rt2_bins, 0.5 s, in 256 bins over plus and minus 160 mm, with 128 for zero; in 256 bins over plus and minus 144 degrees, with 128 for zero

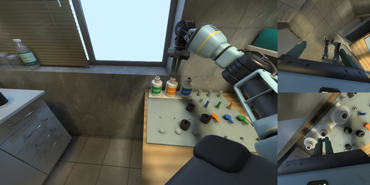R 560 -538 214, 0 0 -100, -93 -38 0, 10. L 362 236 351, 0 0 -100, 0 -100 0, 110. Base. Head -33 36. Camera 209 -47 455, 68 -44 -59, -54 -84 0

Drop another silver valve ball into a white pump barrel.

0 128 127 98 128 128 128 237 128 128 128 128 128 128 0 128 128 128 128 128
